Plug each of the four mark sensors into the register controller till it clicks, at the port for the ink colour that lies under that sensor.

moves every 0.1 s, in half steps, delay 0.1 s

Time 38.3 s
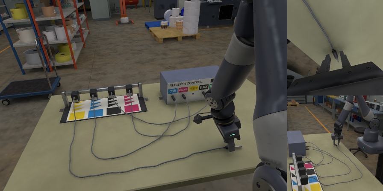C531 R569638372531595501496500600032e551502344

R501504497
R501500497
hold
hold
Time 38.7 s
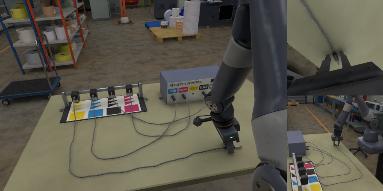C531 R569640372531595501496500600032e551504345

hold
R500500500500500500468
hold
hold
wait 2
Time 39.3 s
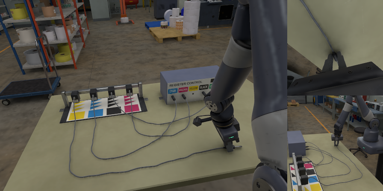C531 R569640372531595501496500600014e551504345

hold
hold
hold
R501482502500492500500
R500464507500482500500
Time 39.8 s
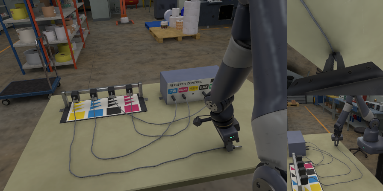C531 R569640372531595501495500600012e551504345

R497454518500474500500
R496452528500468500500
R493456539500464500500
R493462546500464500500
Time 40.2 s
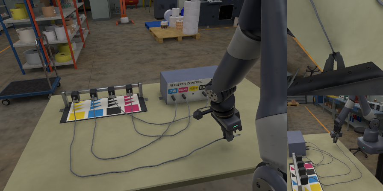C531 R568630378530595508474500597012e551498337

R491468550500464500500
R490474553500464500500
R489480556501464502500
R491484557501464502500
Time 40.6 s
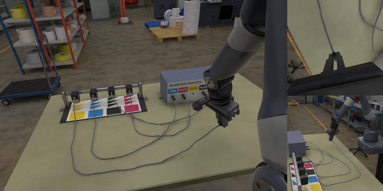C531 R566624389527595516448500586012e551496334

R491486557500464500500
R489488558500464500500
R489492558500464500500
R489494558503464501500
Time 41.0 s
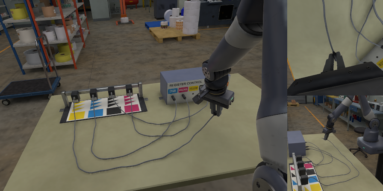C531 R563621402521595522427500568012e552497337

R489498558503464501500
R489500558500462500500
R489502558500462500500
R488504557500464500500
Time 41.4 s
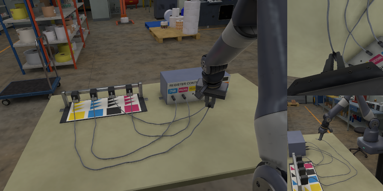C531 R560621415514595528411500545012e552501342

R487506555500464500500
R488510554501464502500
R489514556503464501500
R489518551503464501500
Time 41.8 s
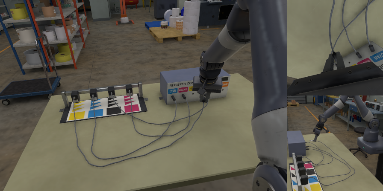C531 R558623428506595530402500520012e553506349

R490522541500464500500
R492522533500464500500
R494518520502468499500
R496514509503474501500
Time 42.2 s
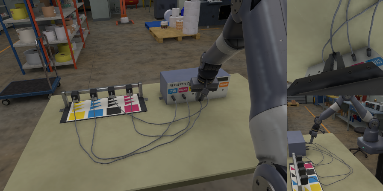C531 R556628437498595531400500493012e555513356

R499506503501484502500
hold
hold
hold
hold
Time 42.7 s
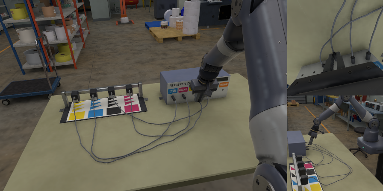C531 R555630438494595531401500483012e556515358

hold
R499498498
hold
hold
R501498497
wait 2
R500498504499500498500
R499498510
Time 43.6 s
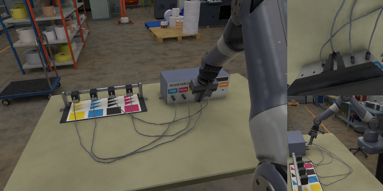C531 R555630438495595531401500483012e556515358

R497498514
R498498515
R497500518
R496498521
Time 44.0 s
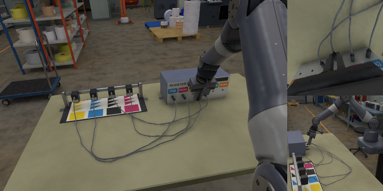C531 R555630441495595530401500483012e555517359

R496498521
R496498524
R496498528
R496498528
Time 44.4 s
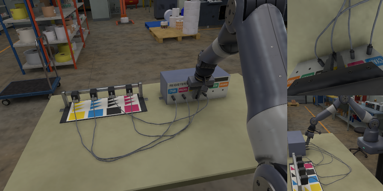C531 R554630445495596529401500483012e555520362

R494498536
R492498537
R494498529
hold
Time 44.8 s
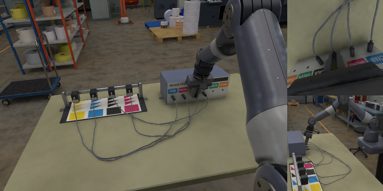C531 R554630448496596527401500483012e555523364

hold
R497496511
R501496497
R501496495
hold
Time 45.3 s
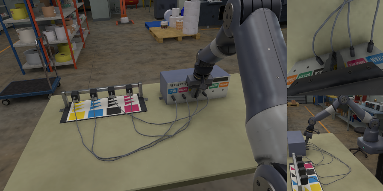C531 R554630448496596529401500483012e555522363

R500496496
hold
R500496496501500502520
hold
R501496497
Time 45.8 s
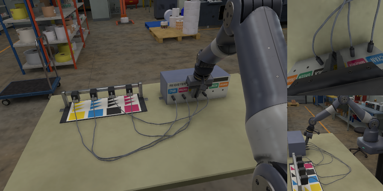C531 R553630448495595530401500483017e555522363

hold
R500500500
hold
hold
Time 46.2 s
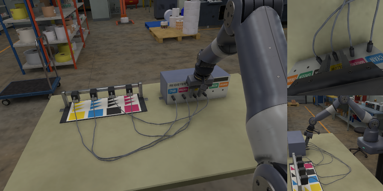C531 R553630448495595530401500483032e555522363

R501476495
R503452486
R505430474
R507420461
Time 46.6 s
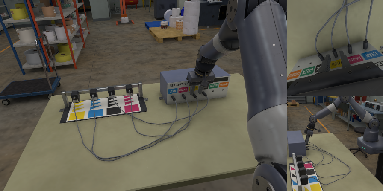C531 R554623446495595530401500483032e555518360

R509420445
R511432437
R511452444
R507472458
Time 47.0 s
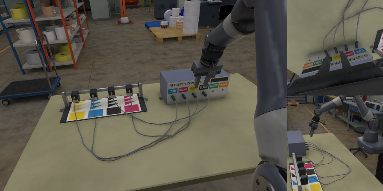C531 R556607435495595530401500484032e555505348

R504486476
hold
hold
hold
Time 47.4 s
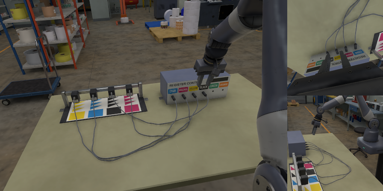C531 R556605431495595530401500483032e556501342

hold
hold
hold
hold
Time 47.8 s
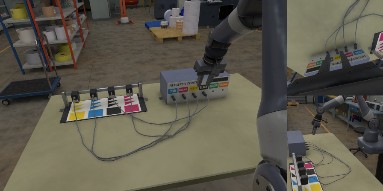C531 R556605431495595530401500483032e556501342

hold
hold
hold
hold
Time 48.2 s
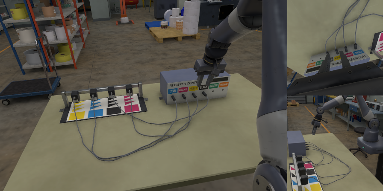C531 R556605431495595530401500483032e556501342

done
